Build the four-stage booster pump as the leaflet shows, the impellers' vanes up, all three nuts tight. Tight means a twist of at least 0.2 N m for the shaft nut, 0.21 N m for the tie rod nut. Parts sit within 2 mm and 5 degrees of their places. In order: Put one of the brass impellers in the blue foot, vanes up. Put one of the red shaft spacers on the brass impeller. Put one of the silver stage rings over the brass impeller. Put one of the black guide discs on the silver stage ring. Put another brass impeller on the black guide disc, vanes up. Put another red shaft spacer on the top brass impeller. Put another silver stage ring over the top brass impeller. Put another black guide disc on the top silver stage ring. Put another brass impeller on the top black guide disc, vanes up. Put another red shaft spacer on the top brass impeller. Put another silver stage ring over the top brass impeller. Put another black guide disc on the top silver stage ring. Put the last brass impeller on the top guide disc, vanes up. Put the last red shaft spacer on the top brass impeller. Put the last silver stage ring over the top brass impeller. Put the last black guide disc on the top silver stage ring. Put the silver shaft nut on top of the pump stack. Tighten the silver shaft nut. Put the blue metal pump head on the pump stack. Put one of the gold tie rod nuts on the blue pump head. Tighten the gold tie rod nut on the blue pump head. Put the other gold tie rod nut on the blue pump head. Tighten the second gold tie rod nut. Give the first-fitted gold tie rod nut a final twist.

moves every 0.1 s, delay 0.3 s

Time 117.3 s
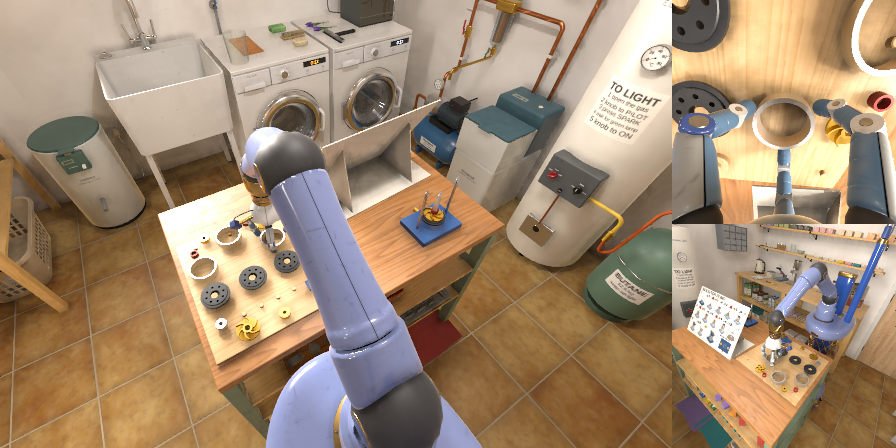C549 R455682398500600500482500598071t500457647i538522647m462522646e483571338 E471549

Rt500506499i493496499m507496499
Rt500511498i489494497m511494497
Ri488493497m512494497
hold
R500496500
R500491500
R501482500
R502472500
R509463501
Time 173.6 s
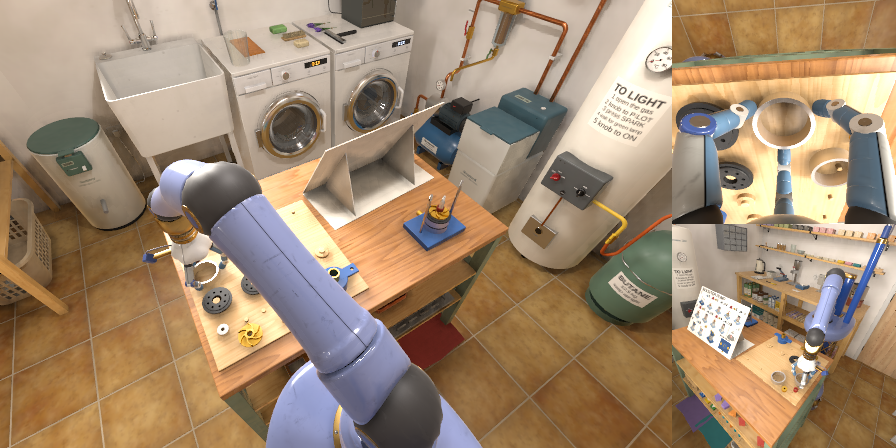C549 R414682369500600500504500600069t500458647i537522647m463521647e464573324 E471549

Rt500506498i493496498m507496498
Rt500510498i489494497m511494497
Rt500510498i488494497m512493497
hold
R500496500
R500491500
R501483500
R502474500
R510467502
R525464506500502500500
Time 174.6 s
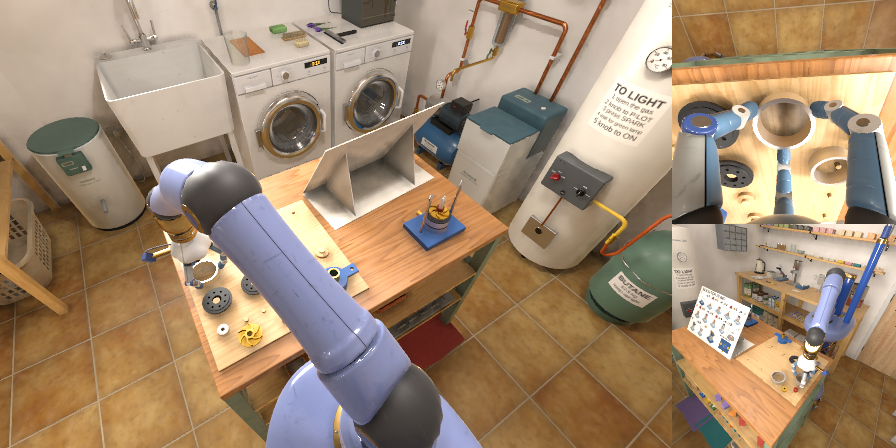C549 R414680369500600500504500600066t500459646i536521646m464520646e465571323 E471549

R539469510500504500500
R548477513500504500500
R552484514500504499500
R554486515500505499500
R554487515499505499500
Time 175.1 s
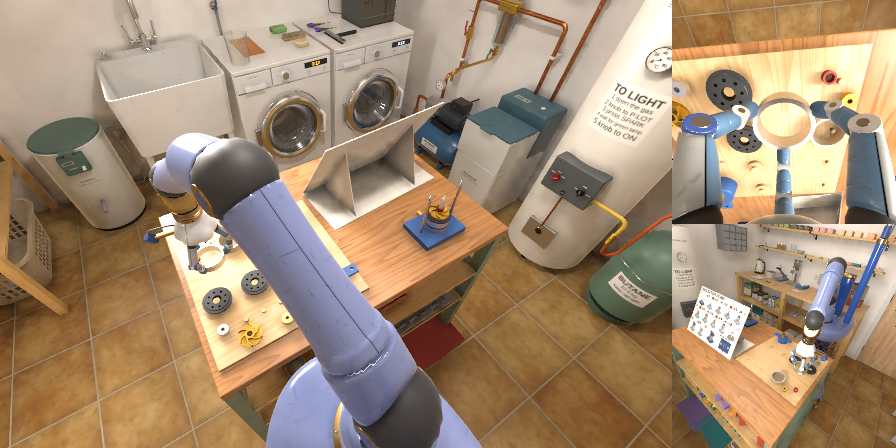C549 R425664371499600500508500600066t500459646i536521646m464520646e475558320 E471549

R553487514499504499500
R552486514500504499500
R553486514500505500500
R553486514500505500500
R553487514500504499500
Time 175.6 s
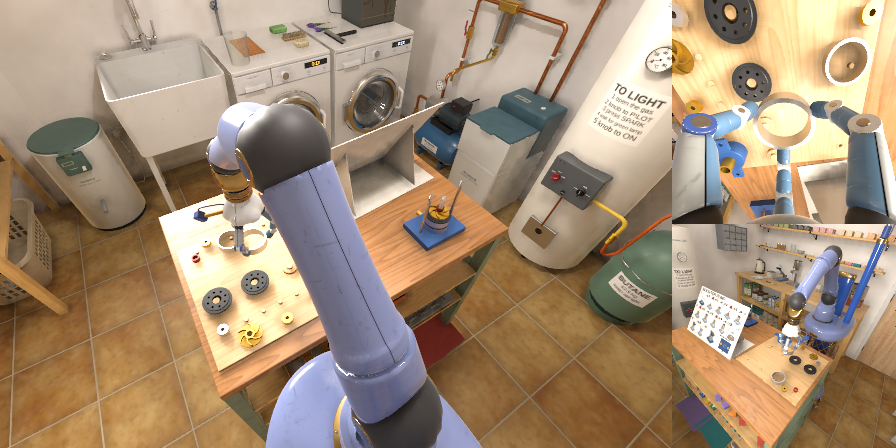C549 R451658378500600500515500599066t500459646i536521646m464520646e487551320 E471549

R553486514500504499500i489493497
R553486514500505499500
R553486514500505500500
R553487514500505500500
R553487514500504499500
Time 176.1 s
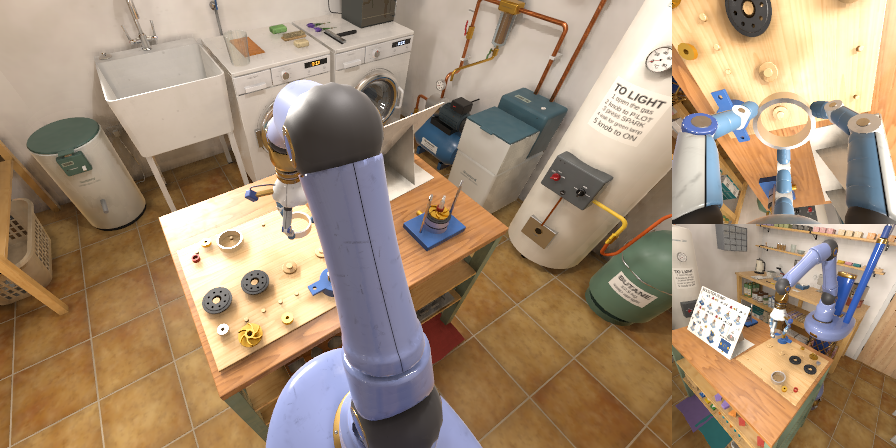C549 R481650386500600500523500597066t500459646i536521646m464520646e502545318 E471549

R552486514500504499500
R552486514500505500500e521502506
R553487514500505500500
R554487514500504499500
R553486514500504499500
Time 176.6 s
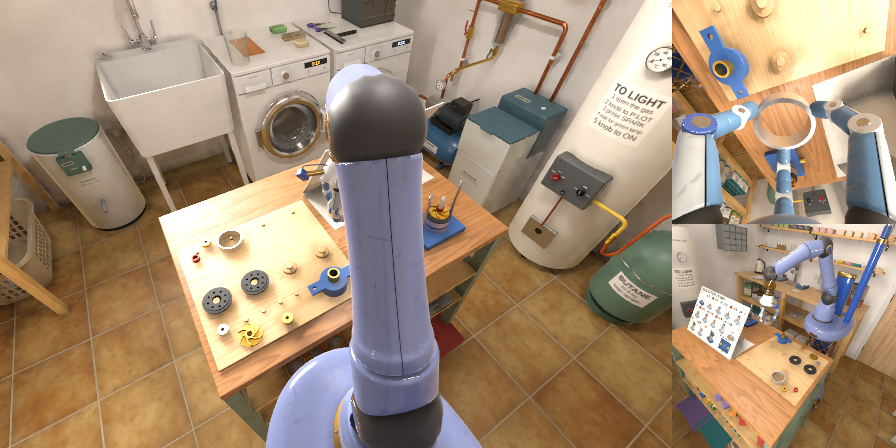C549 R509643393500600500531500595066t500459646i536520646m464520646e512544320 E471549

R552486514500505500500
R553487514500505500500
R553487514500504499500
R552486514500504499500
R552486513500505500500
